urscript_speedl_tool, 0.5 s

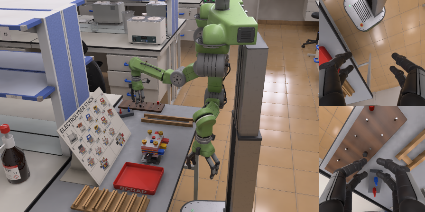R -173 1002 1931, -1 100 1, 45 1 -89, 21, tips 19 -18 146, 18 19 146, -18 18 147, -18 -19 147. L 154 945 1162, 0 100 0, 79 0 -62, 93, tips 18 54 147, 18 -54 147, -18 -55 146, -18 55 147. Base. Camera 1076, -2 48 88, 100 4 0

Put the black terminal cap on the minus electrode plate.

speedl(in_tool([0.007, -0.030, 0.018, -0.05, 0.00, 0.01]), a=5) # right
rq_move(212) # right
set_thumb([0.000, 0.000, 0.000]) # right
set_index([0.000, 0.000, 0.000]) # right
set_middle([0.000, 0.000, 0.000]) # right
set_ring([0.000, 0.000, 0.000]) # right
speedl(in_tool([0.000, 0.000, 0.000, 0.00, 0.00, 0.00]), a=5) # left
rq_move(67) # left
set_thumb([0.000, 0.000, 0.000]) # left
set_index([0.000, 0.000, 0.000]) # left
set_middle([0.000, 0.000, 0.000]) # left
set_ring([0.000, 0.000, 0.000]) # left
set_base([0.000, 0.000, 0.000])
